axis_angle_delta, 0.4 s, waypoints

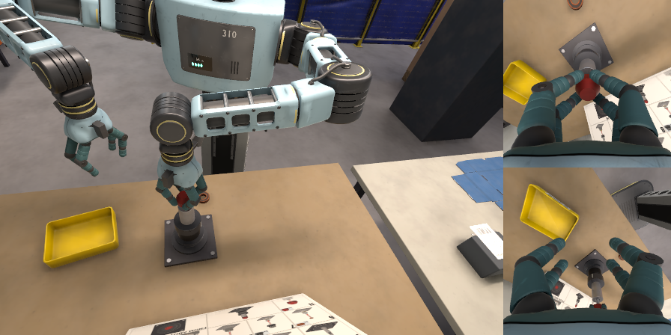R 397 -211 1080, 0 1 -100, -92 40 0, 60, tips 19 -38 131, 19 38 131, -19 38 131, -19 -39 131. L 454 1 1058, 0 0 -100, 22 98 0, 6, tips 20 10 130, 19 -12 130, -19 -14 131, -19 15 131. Base. Camera 784 144 1544, -69 0 -73, -12 99 11

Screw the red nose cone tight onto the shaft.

right position: 0.0 0.0 0.0; rotation: -1.00 -0.02 0.00 0.1; gripper: 6.0; index: 0.0 0.0 0.0; middle: 0.0 0.0 0.0; ring: 0.0 0.0 0.0
left position: -0.1 0.0 -1.4; rotation: 0.00 0.01 -1.00 6.5; gripper: 0.0; thumb: -0.2 -0.8 -0.3; index: 0.0 1.5 -0.6; middle: 0.0 1.8 -0.8; ring: 0.0 -1.8 -0.8
